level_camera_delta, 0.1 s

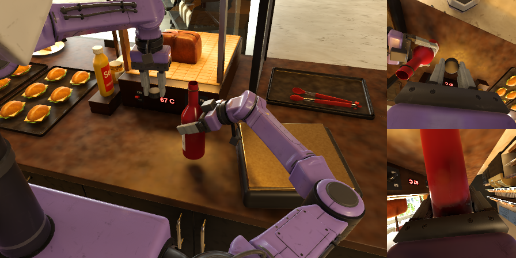R -22 562 726, -80 49 36, -41 0 -91, 78. L -111 431 699, 0 100 0, -99 0 12, 33. Camera 728, -1 63 78, 100 1 0

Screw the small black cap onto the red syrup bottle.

R474496485500500500490 L514456497500476500492
